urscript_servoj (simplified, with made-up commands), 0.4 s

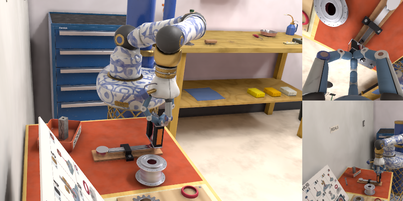R joints 112 -70 94 81 70 89 135, 538 246 118, 1 0 -100, -84 -55 0, 5, tips 0 -10 133, 11 4 134, -7 8 133. Torso joints 509. Base. Camera 1398 366 555, -91 -16 -39, -21 97 9
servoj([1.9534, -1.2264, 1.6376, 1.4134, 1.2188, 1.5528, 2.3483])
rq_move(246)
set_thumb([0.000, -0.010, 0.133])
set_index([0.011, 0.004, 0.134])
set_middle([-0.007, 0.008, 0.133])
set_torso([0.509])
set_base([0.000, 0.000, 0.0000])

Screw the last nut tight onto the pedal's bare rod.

servoj([1.9593, -1.1788, 1.6979, 1.4135, 1.1653, 1.5068, 1.9327])
rq_move(234)
set_thumb([0.000, -0.013, 0.133])
set_index([0.014, 0.006, 0.134])
set_middle([-0.010, 0.008, 0.133])
set_base([0.000, 0.000, -0.0001])
